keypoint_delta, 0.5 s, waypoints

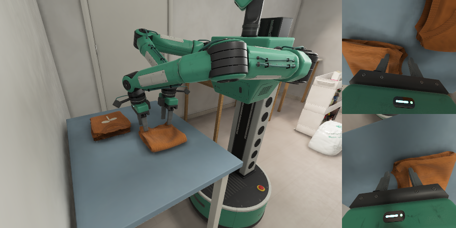R -22 387 726, -9 99 -6, 46 -1 -89, 54. L -126 389 671, 10 99 5, -46 0 89, 54. Base. Camera 433, 0 44 90, 100 0 0

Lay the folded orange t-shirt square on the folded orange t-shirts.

R511474483502500497493502510 L508474480500500495493502512 B500500500
